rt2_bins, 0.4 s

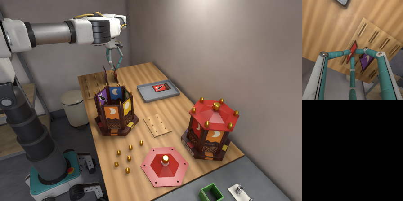R 545 190 113, 0 0 -100, -100 10 0, 19, tips 0 -14 200, 15 9 199, -14 8 199. Camera 254 -837 674, 38 68 -63, 88 -48 1

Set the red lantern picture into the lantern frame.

0 128 128 125 128 128 128 244 128 133 128 126 127 128 130 127 128
